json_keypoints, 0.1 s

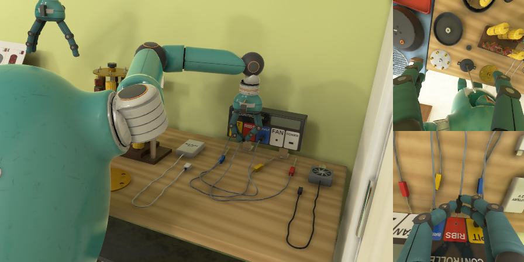R 493 -448 895, 4 -1 -100, 8 100 0, 5, tips 0 -11 144, 12 12 146, -12 11 146. L 432 163 1128, 0 0 -100, 0 -100 0, 126, tips 0 75 145, 12 -74 147, -12 -74 147. Base. Camera -621 -473 1319, 92 15 -35, 18 -98 6
{"right": {"points": [488.9, -447.4, 1015.4, 492.4, -460.5, 895.5, 494.4, -435.5, 895.4], "thumb": [0.0, -10.9, 144.3], "index": [11.5, 11.9, 145.8], "middle": [-11.5, 10.7, 146.3]}, "left": {"points": [432.0, 162.6, 1247.9, 432.1, 89.5, 1128.0, 432.0, 235.6, 1127.9], "thumb": [0.0, 75.1, 145.4], "index": [11.5, -74.0, 146.6], "middle": [-11.5, -74.0, 146.6]}, "base": [0.0, 0.0, 0.000]}

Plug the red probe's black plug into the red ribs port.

{"right": {"points": [494.4, -449.9, 1015.4, 498.1, -460.5, 895.5, 499.8, -440.6, 895.4], "thumb": [0.0, 5.1, 136.3], "index": [11.5, -0.4, 140.6], "middle": [-11.5, -3.5, 140.1]}, "left": {"points": [432.0, 162.3, 1248.1, 432.1, 89.2, 1128.1, 431.9, 235.3, 1128.1]}, "base": [0.1, 0.0, 0.000]}
